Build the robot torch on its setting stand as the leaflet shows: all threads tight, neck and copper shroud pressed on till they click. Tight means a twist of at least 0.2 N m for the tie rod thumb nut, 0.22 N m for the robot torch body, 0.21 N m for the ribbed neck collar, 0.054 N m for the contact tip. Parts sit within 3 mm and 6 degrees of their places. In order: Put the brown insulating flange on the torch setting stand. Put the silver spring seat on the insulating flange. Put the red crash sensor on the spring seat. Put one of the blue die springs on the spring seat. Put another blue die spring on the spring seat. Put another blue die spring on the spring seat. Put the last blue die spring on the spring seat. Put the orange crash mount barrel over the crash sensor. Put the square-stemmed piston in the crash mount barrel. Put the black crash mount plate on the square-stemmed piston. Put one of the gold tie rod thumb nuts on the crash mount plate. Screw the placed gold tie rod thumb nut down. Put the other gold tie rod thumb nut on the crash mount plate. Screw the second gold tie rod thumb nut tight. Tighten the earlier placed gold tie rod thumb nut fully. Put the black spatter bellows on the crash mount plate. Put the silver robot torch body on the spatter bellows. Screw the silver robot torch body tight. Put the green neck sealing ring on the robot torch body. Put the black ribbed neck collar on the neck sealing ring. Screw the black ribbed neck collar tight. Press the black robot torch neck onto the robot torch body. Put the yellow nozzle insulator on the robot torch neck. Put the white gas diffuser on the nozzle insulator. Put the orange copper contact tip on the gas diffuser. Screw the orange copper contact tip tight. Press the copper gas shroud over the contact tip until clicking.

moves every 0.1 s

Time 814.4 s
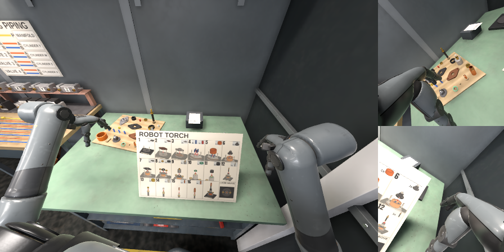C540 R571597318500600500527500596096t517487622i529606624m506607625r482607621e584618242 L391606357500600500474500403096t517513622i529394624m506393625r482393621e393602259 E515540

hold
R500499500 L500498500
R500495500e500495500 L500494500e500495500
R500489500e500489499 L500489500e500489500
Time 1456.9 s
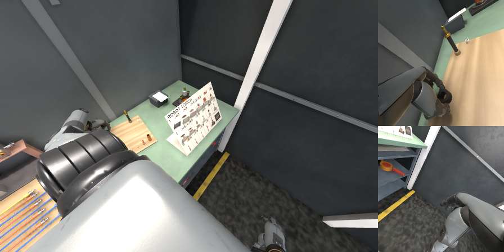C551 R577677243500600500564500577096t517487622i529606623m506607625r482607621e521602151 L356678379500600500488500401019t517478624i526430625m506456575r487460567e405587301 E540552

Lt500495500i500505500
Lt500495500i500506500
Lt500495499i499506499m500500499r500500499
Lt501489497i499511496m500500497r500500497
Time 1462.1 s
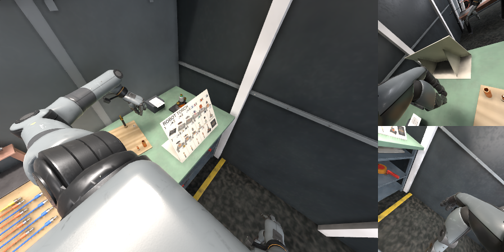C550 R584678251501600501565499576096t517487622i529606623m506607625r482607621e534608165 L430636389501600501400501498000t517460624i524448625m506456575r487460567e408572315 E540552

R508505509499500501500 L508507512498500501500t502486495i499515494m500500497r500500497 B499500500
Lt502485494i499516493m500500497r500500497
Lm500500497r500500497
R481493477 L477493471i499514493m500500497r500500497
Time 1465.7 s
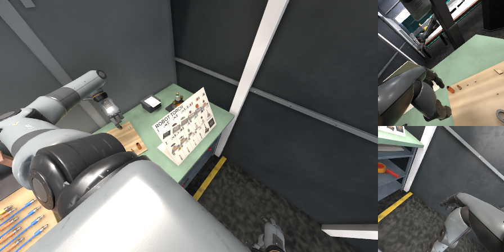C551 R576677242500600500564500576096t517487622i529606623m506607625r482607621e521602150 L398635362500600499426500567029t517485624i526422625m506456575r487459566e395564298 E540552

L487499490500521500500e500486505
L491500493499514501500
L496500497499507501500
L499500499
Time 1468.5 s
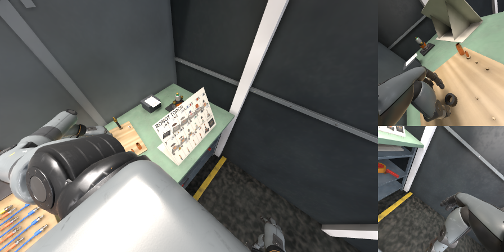C551 R576677242500600500564500576096t517487622i529606623m506607625r482607621e521602150 L370670355500600500421500439026t517483623i526425625m506456575r487459566e393578281 E540552

L502520500
L501517501
L501513500
L501509500
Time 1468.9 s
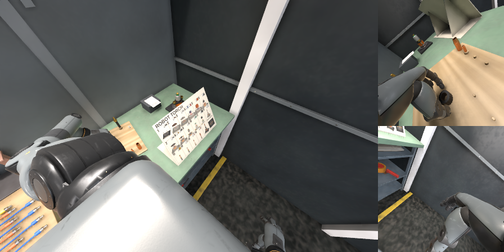C551 R576677242500600500564500576096t517487622i529606623m506607625r482607621e521602150 L371677355500600500421500439026t517483624i526425625m506456575r487459566e397584285 E540552

hold
L500501500
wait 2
Lt500497500i500502500
Lt500495500i500504500
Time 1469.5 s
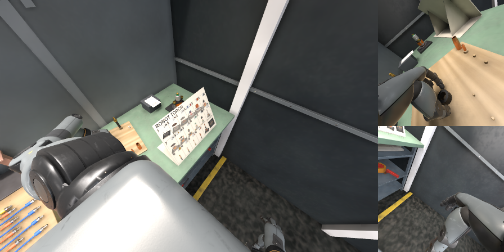C551 R576677242500600500564500576096t517487622i529606623m506607625r482607621e521602150 L371678355500600500421500439024t517481624i526426625m506456575r487459566e397584286 E540552

hold
Lt500496500i500504500
Lt500496500i500504500
Lt500496500i500504500
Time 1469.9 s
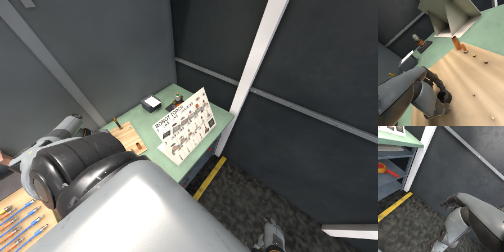C551 R576677242500600500564500576096t517487622i529606623m506607625r482607621e521602150 L371678355500600500421500439016t517476624i526431625m506456575r487459566e397584286 E540552

Lt500496500i500504500
Lt500499500i500501500m500500499
Lt500493498i499507498m500500498r500500499
Lt501487496i499512496m500500497r500500497
Lt502485496i499514496m500500497
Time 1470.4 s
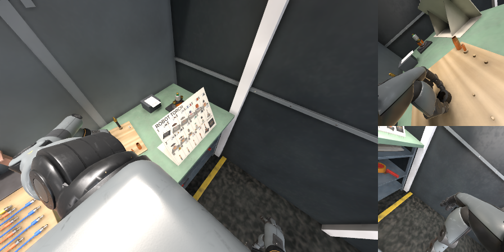C551 R576677242500600500564500576096t517487622i529606623m506607625r482607621e521602150 L371678355500600500421500439013t516474623i525433624m506456573r487459564e397584286 E540552

Lt502485497i499514496m500500497r500500497
Lm500500497r500500497
Lm500500497r500500497
Lm500500497r500500497
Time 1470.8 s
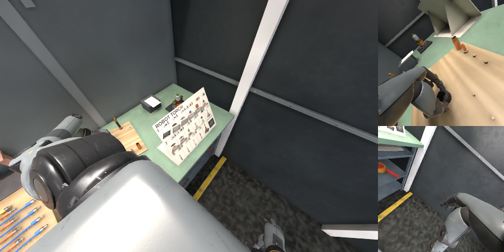C551 R576677242500600500564500576096t517487622i529606623m506607625r482607621e521602150 L371678355500600500421500439012t516473623i525433624m506456569r487459561e397584286 E540552

hold
L500496500t503488497i499513497m500500497r500499497
L500494500t503489497i499512497m500500497
L500495500m500500497r500499498
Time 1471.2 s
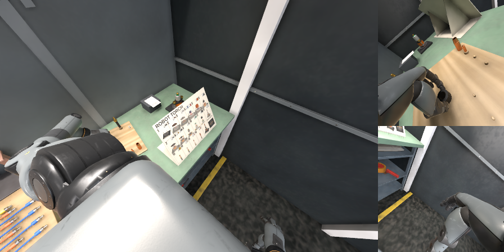C551 R576677242500600500564500576096t517487622i529606623m506607625r482607621e521602150 L371677355500600500421500439013t516474623i525433625m506456565r487458558e397584285 E540552

Lm500499498r500499499
Lt502489498m500499498r500499499
Lt502490498i499511497
L502498501
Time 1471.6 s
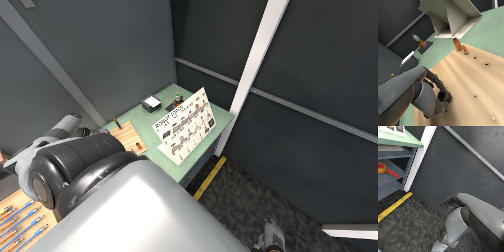C551 R576677242500600500564500576096t517487622i529606623m506607625r482607621e521602150 L371676355500600500421500439014t516474623i525433625m506455563r486457557e396583284 E540552

L510489505500505500500
L521479510500511500500
L532471515500515500500
L539468518500518500500e493481504
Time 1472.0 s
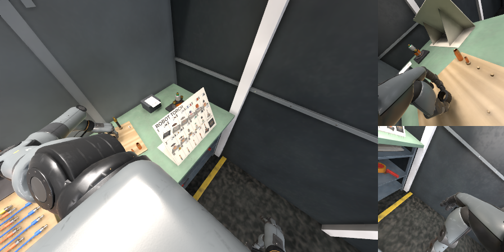C551 R576678242500600500564500576096t517487622i529606623m506607625r482607621e521602150 L382666360500600500411500454014t516474623i525433625m506455563r486457556e394579283 E540552

L542468519500520499500e495481512
L542469520500520499500
L542470520500520499500
L542469521500521500500
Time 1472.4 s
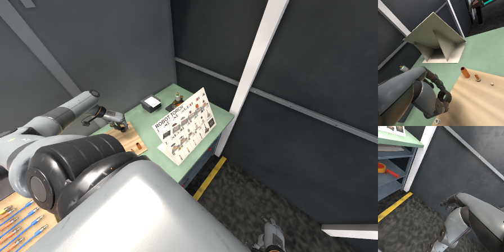C551 R576678242500600500564500576096t517487622i529606623m506607625r482607621e521602150 L400653369500600500401500483014t516474623i525433625m506455563r486457556e393572288 E540552

L543469521500521500500
L543470520499520499500
L540472518499519499500e510491527
L536474517500517500500e510490526
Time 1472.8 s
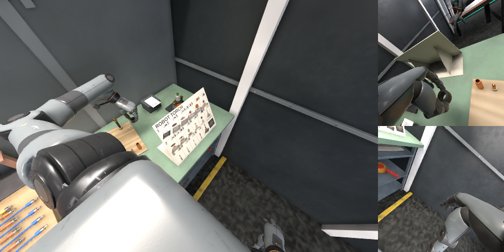C551 R576678242500600500564500576096t517487622i529606623m506607625r482607621e520602150 L418640377500600500401500514014t517474623i525433625m506455563r486457556e396568299 E540552

L527480514500513500500e509492520
L519486509500509499500
L510493504500505499500
hold
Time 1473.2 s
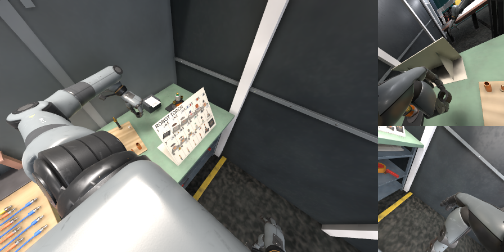C551 R576678242500600500564500576096t517487622i529606623m506607625r482607621e520602150 L425635381500600500403500526014t517474623i525433625m506455563r486457556e399566306 E540552

L499500500
hold
B501500500
B506500500
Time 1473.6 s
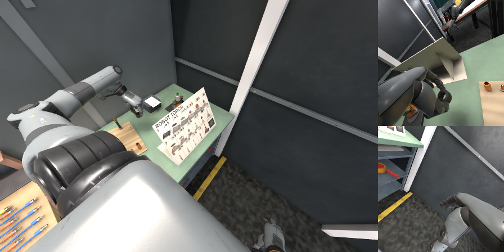C551 R577678242500600500564500576096t517487622i529606623m506607625r482607621e521602150 L425635381501600500403501525014t517474623i525433625m506455563r486457556e399566306 E540552

B515500500
B526500500
B536500500
B545500500
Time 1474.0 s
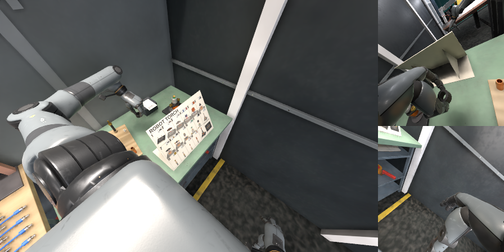C551 R577677242500600500564500576096t517487622i529606623m506607625r482607621e519602149 L425635381501600500403501525014t517474623i525433625m506455563r486457556e398566304 E540552

B553500500
B559500500
B563500500
B566500501
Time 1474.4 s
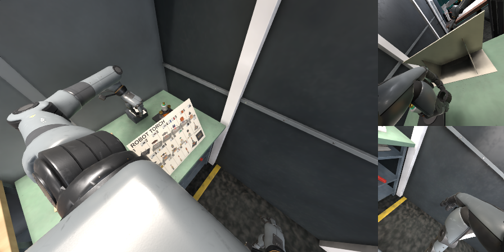C551 R577678242500600500564500576096t517487622i529606623m506607625r482607621e518602148 L425635381501600500403501525014t517474623i525433625m506455563r486457556e397566303 E540552

B566500501
B565500501
B562500500
B558500500
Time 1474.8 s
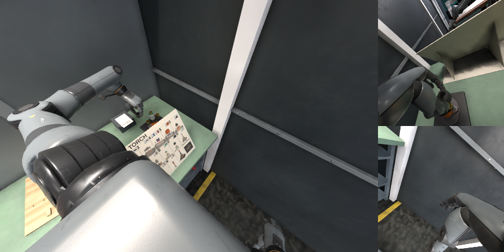C551 R576678242500600500564500576096t517487622i529606623m506607625r482607621e518602147 L425635381501600500403501525014t517474623i525433625m506455563r486457556e397566303 E540552

B551500500
B543500500
B534500500
B524500500
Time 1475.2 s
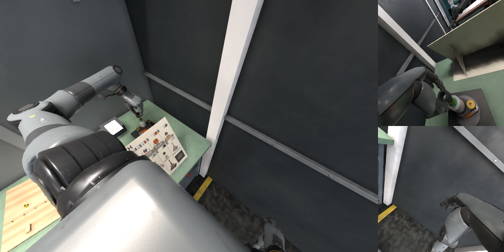C551 R576678242500600500564501576096t517487622i529606623m506607625r482607621e519602148 L425635380500600500403500525014t516474623i525433625m506455563r486457556e397566304 E540552

B513500500
hold
hold
hold
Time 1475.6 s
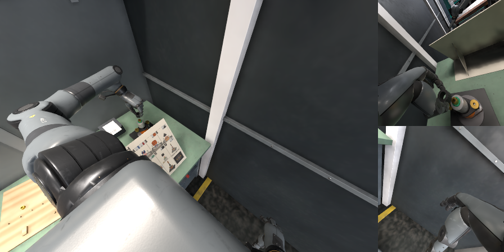C551 R577678242500600500564500577096t517487622i529606623m506607625r482607621e521602150 L425635381501600500403501525014t517474623i525433625m506455563r486457556e399566306 E540552

hold
hold
L499505498t503490498
L497508495500499501500
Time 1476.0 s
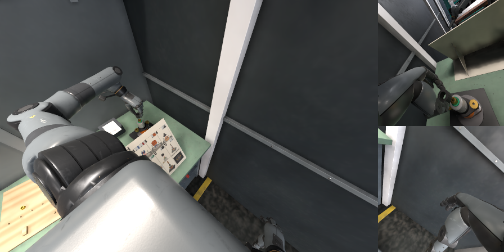C551 R576678242500600500564500576096t517487622i529606623m506607625r482607621e520602150 L424637380500600500403500525014t517474623i525433625m506455563r486457556e398566305 E540552

L497509495
L499508498
L500505500
hold
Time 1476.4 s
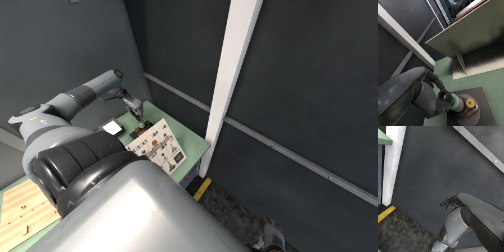C551 R576678242500600500564500576096t517487622i529606623m506607625r482607621e521602150 L424639379500600500403500524014t518474623i525433625m506455563r486457556e399568305 E540552

hold
hold
hold
hold
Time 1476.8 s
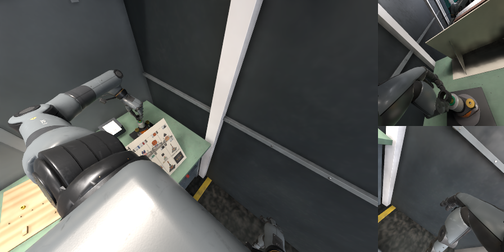C551 R576678242500600500564500576096t517487622i529606623m506607625r482607621e521602150 L424639379500600500403500524014t518474623i525433625m506455563r486457556e399568305 E540552

L500502500
L500505500
L500505499
L500503499
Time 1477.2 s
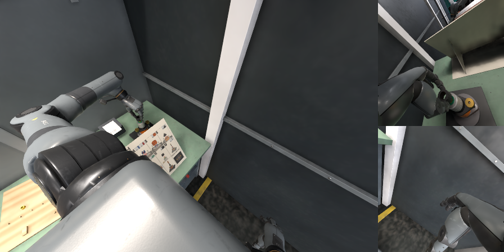C551 R576678242500600500564500576096t517487622i529606623m506607625r482607621e520602150 L424641379500600500403500524014t518474623i525433625m506455563r486457556e399568305 E540552

hold
L500500500
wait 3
L500500500
L500500501
hold
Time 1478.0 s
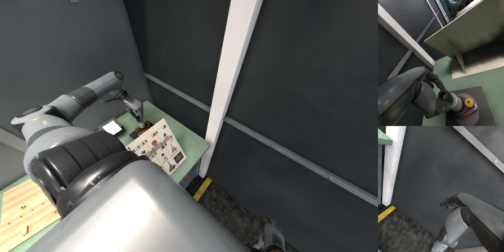C551 R576678242500600500564500576096t517487622i529606623m506607625r482607621e521602150 L424641379500600500403500524014t518474623i525433625m506455563r486457556e399569305 E540552

Lt500490498
hold
hold
L499500500
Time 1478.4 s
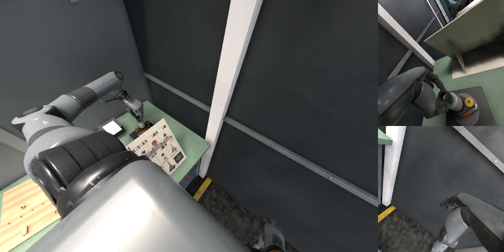C551 R576678242500600500564500576096t517487622i529606623m506607625r482607621e521602150 L424641379500600500403500524014t516474623i525433625m506455563r486457556e399569305 E540552

L500502500
L500503500
L500502500
L500502500t503489498
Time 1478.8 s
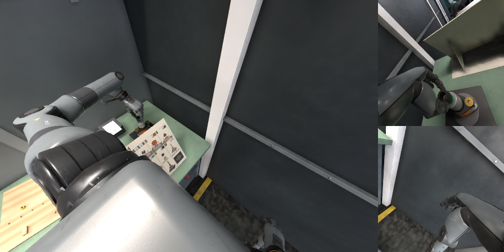C551 R576678242500600500564500576096t517487622i529606623m506607625r482607621e520602150 L424642379500600500403500524014t516474623i525433625m506455563r486457556e400569305 E540552

L500503499
L500504499
L500500500
hold
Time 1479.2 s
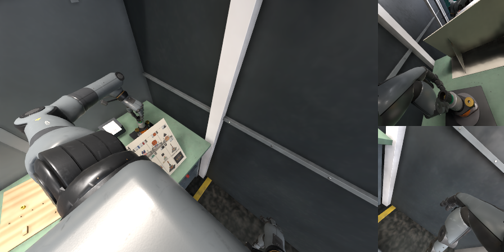C551 R576678242500600500564500576096t517487622i529606623m506607625r482607621e520602150 L424642380500600500403500524014t517475624i525434624m506455563r486457556e400569306 E540552

hold
hold
hold
hold
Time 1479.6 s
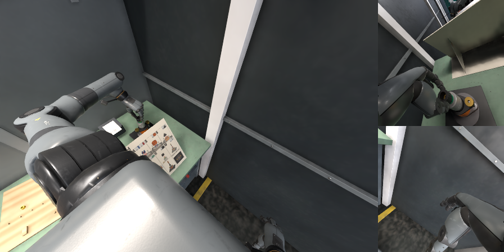C551 R576678242500600500564500576096t517487622i529606623m506607625r482607621e520602150 L424642379500600500403500524014t517474624i525433625m506455563r486457556e400569305 E540552

hold
L499501500
hold
L500501499
L500502499
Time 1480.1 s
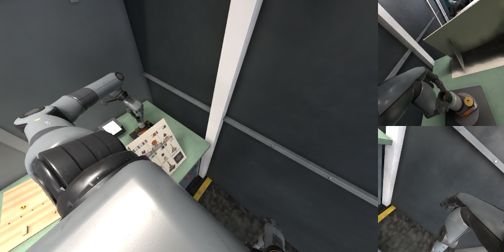C551 R576678242500600500564500576096t517487622i529606623m506607625r482607621e520602150 L424643379500600500403500524014t517474624i525433625m506455563r486457556e400570305 E540552

L500502500
L500502500
hold
L500501500
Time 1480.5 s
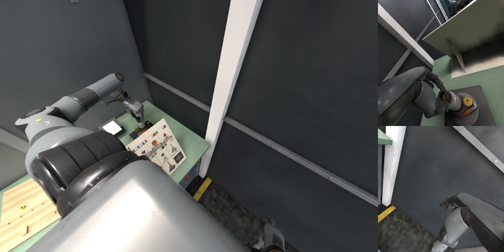C551 R576678242500600500564500576096t517487622i529606623m506607625r482607621e520602150 L423644379500600500403500524014t517474624i525433625m506455563r486457556e400570305 E540552

L500501500
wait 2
Lt501493498i500507498
Lt500498500i500502500
Lt500501500i500499500
Lt500501500i500499500
Lt500502500i500498500
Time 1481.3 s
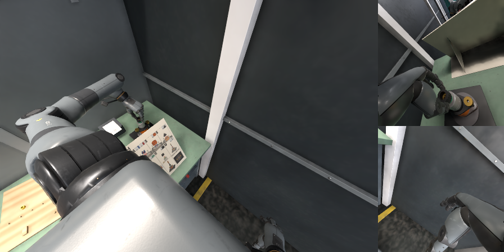C551 R576678242500600500564500576096t517487622i529606623m506607625r482607621e520602150 L423644379500600500403500524016t517476624i525431625m506455563r486457556e400570305 E540552

Lt500503500i500498500
Lt500503500i500497500
Li500498500
Lt500502500i500499500m500501504r500501503
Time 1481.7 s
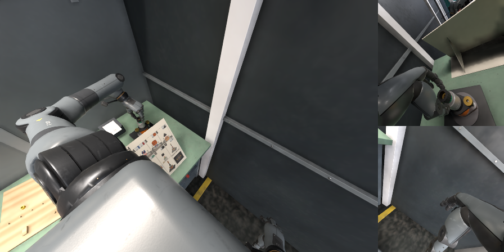C551 R576678242500600500564500576096t517487622i529606623m506607625r482607621e521602150 L423644379500600500403500524021t517479624i526428625m506455563r486457557e400570305 E540552

Lm500500506r500501505
Lm500500506r500501505
Lm500500506r500501506
Lm500500505r500501505
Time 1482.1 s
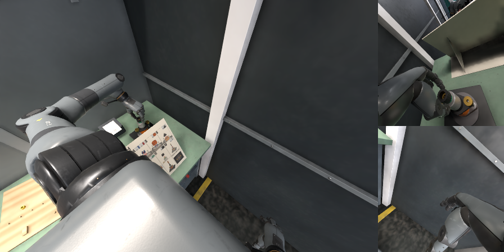C551 R576678242500600500564500576096t517487622i529606623m506607625r482607621e521602150 L423644379500600500403500524021t517480624i526428625m506456571r487459564e400570305 E540552

Lm500501504r500501504
hold
L499500502
L494498508m500500501
